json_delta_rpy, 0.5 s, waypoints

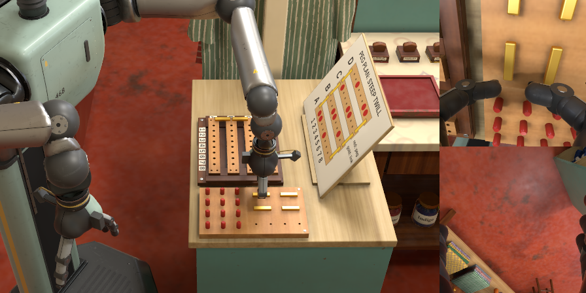R 421 -383 282, 0 0 -100, 0 100 0, 126, tips 0 -75 145, 23 74 147, 0 74 147, -23 74 147. L 576 152 43, -4 7 -100, 46 -88 -8, 20, tips 0 20 129, 23 -102 130, 0 -18 131, -23 -101 131. Base. Camera 1007 -999 1300, -32 67 -67, 90 44 1

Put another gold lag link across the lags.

{"right": {"position": {"x": -0.4, "y": 0.2, "z": -0.3}, "thumb": {"thumb_x": 0.0, "thumb_y": 0.1, "thumb_z": 0.0}, "index": {"index_x": 0.0, "index_y": -0.1, "index_z": 0.0}, "middle": {"middle_x": 0.0, "middle_y": -0.1, "middle_z": 0.0}, "ring": {"ring_x": 0.0, "ring_y": -0.1, "ring_z": 0.0}}, "left": {"position": {"x": 24.1, "y": -35.7, "z": -19.1}, "rotation": {"roll": -0.1, "pitch": -0.3, "yaw": 0.0}, "thumb": {"thumb_x": 0.0, "thumb_y": -0.2, "thumb_z": 0.0}, "index": {"index_x": 0.0, "index_y": -1.3, "index_z": -1.3}, "middle": {"middle_x": 0.0, "middle_y": -0.1, "middle_z": -0.1}, "ring": {"ring_x": 0.0, "ring_y": -2.0, "ring_z": -1.9}}}
